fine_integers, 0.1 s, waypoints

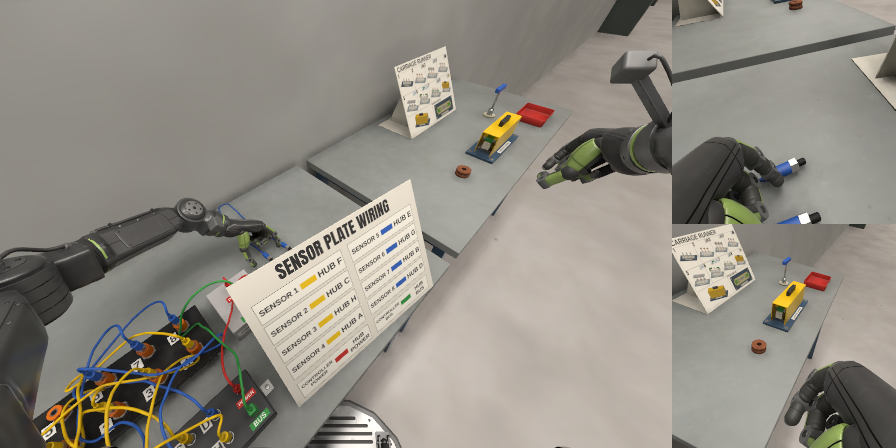R 466 -358 340, 29 36 -88, 77 -64 -1, 13, tips 18 27 106, 18 67 108, 6 43 75, -10 40 66, -21 39 59. L 527 199 20, -31 -35 -88, -76 65 1, 49, tips 15 -3 124, 15 -90 125, 7 -44 74, -10 -40 66, -21 -39 59. Base. Head 0 48. Camera 102 -1 619, 67 0 -75, 0 -100 0
46589,-35804,33970,-25894,-12145,-6344,1315,1777,2714,10618,1751,6733,10770,565,4326,7452,-962,3973,6571,-2094,3912,5945,52729,19881,2047,11318,-24316,2693,4862,1504,-327,12422,1510,-9017,12451,653,-4361,7389,-992,-4027,6573,-2108,-3904,5922,0,0,0,4,8387

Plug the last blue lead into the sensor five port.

46611,-35717,33984,-25867,-12141,-6452,1238,1779,2695,10619,1746,6733,10763,657,4338,7479,-965,3974,6581,-2154,3945,5873,52721,20339,1877,11338,-24312,2699,4861,1510,-407,12418,1513,-9020,12453,653,-4354,7309,-994,-4025,6521,-2160,-3903,5922,-8,14,0,-143,8265
